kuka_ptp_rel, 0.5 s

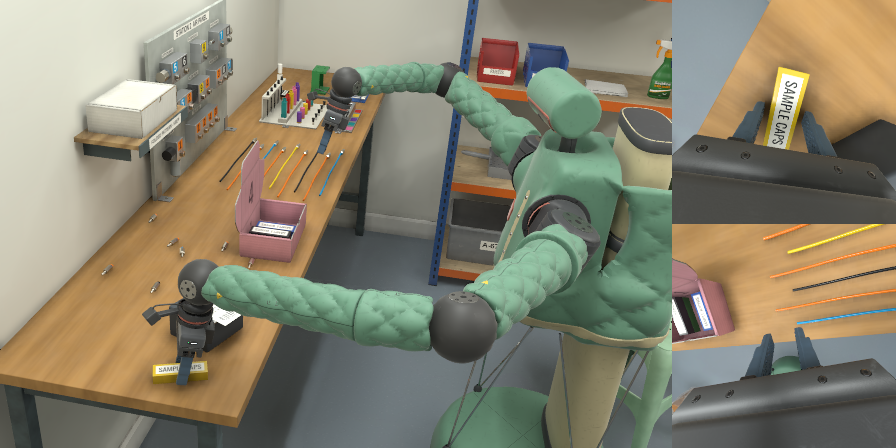R joints 107 64 -92 120 -85 81 -122, 696 -291 161, 27 16 -95, 0 -99 -17, 30. L joints 110 65 -116 86 91 -74 39, 851 606 18, 19 7 -98, 32 -95 0, 53. Torso joints 457. Base. Camera 460 1754 990, 8 -88 -46, -99 -12 6

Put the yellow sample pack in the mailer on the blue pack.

L: PTP_REL {A1 -0.08, A2 0.03, A3 0.09, A4 -0.12, A5 0.15, A6 0.01, A7 -0.67}
L: GRIP(36.0)
